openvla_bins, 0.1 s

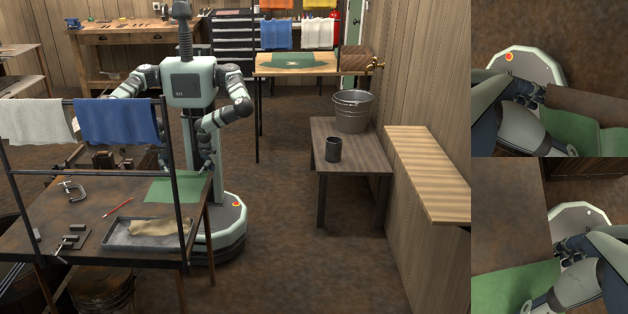R -343 89 2020, 29 95 -11, -30 20 93, 81, tips 13 -8 104, 18 86 105, 3 85 105, -11 86 102. L -148 92 1999, -34 94 -5, -51 -22 -83, 81, tips 12 9 104, 18 -85 106, 3 -85 106, -11 -86 102. Base. Camera 1724, -4 -88 -47

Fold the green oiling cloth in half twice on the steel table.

128 126 127 128 128 128 248 128 129 128 128 128 128 128 128 128 128 128 128 127 126 127 128 128 128 240 128 128 128 128 128 128 128 128 128 128 128 128 128 128 128
